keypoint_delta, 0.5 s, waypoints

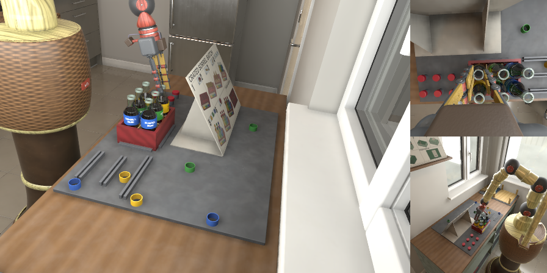R -113 466 1062, 25 97 -6, -24 0 -97, 26. Base. Camera 649, 5 53 85, 100 -9 0

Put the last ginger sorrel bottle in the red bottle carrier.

R501501499502501519494501484 B500500500
